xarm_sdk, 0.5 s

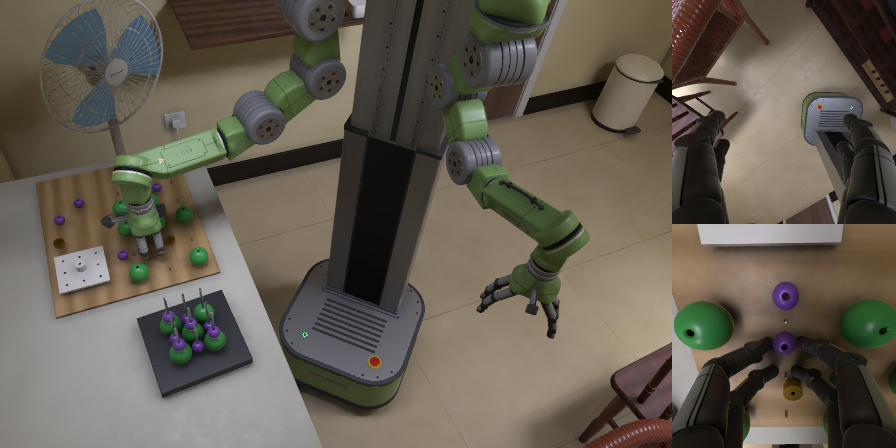R 417 -452 845, 0 0 -100, -69 -72 0, 23, tips 18 -18 146, 18 21 146, -18 15 146, -18 -14 146. L 334 411 987, 0 0 -100, 0 -100 0, 126, tips 18 74 147, 18 -74 147, -18 -74 147, -18 74 147. Base. Camera 1145 232 1993, -65 -19 -74, -37 93 8
right.set_servo_cartesian([416.9, -451.7, 844.9, 180.0, 0.3, -43.8])
right.set_gripper_position(153)
right.move_thumb(18.4, -18.1, 146.4)
right.move_index(18.4, 20.6, 146.4)
right.move_middle(-18.4, 15.3, 145.7)
right.move_ring(-18.4, -14.1, 145.9)
left.set_servo_cartesian([333.6, 410.6, 987.3, -179.9, 0.1, -0.1])
left.set_gripper_position(850)
left.move_thumb(18.4, 74.0, 146.6)
left.move_index(18.4, -74.1, 146.5)
left.move_middle(-18.4, -74.1, 146.5)
left.move_ring(-18.4, 74.1, 146.5)
base.move(0.0, 0.0, 0.0)

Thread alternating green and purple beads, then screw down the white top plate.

right.set_servo_cartesian([417.5, -450.8, 872.0, 179.9, 0.3, -43.3])
right.set_gripper_position(37)
right.move_thumb(18.4, -10.0, 144.6)
right.move_index(18.4, 10.2, 143.4)
right.move_middle(-18.4, 9.1, 143.2)
right.move_ring(-18.4, -8.3, 143.9)
left.set_servo_cartesian([333.6, 410.7, 987.4, -179.9, 0.0, -0.1])
base.move(0.0, 0.2, 0.0)
